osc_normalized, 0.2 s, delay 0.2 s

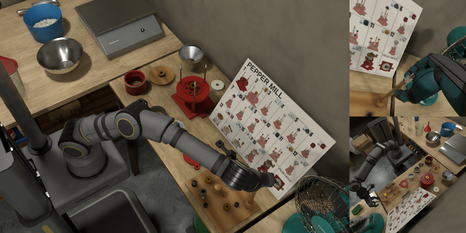R 461 -430 186, 10 18 -98, 89 -46 0, 18, tips 13 18 104, 13 61 105, 5 37 63. Base. Camera -2 -683 1183, 31 49 -81, 84 -54 0

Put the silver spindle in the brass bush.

[0.000, 0.000, 0.000, 0.000, 0.000, 0.000, 0.76, 0.001, 0.016, 0.000, 0.000, -0.016, 0.000, 0.000, 0.000, 0.000, 0.000, 0.000, 0.000]
